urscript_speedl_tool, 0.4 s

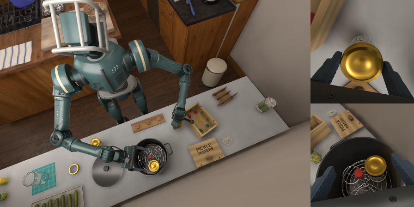R -129 888 65, 78 62 -6, -7 0 -100, 100. L 89 1029 316, 0 100 -1, -59 -1 -81, 72. Base. Camera 1130, -6 90 42, 100 7 0

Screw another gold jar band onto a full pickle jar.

speedl(in_tool([0.000, 0.000, 0.000, 0.00, 0.00, 0.00]), a=5) # right
rq_move(23) # right
speedl(in_tool([-0.001, 0.003, 0.002, 0.00, -0.01, 2.00]), a=5) # left
rq_move(116) # left
set_base([0.000, 0.000, 0.000])
